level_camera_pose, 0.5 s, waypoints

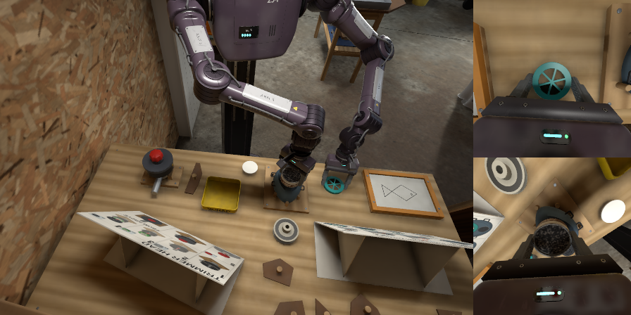R 217 782 539, 0 100 0, -72 0 69, 71. L 412 885 574, -6 95 -31, -98 0 21, 77. Base. Camera 902, 2 78 62, 100 -3 0
R554696385500600500428500569071 L603721394494595469402500521077 B500500500

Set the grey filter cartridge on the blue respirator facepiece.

R554696385500600500526500596058 L603721393493595469402500521063
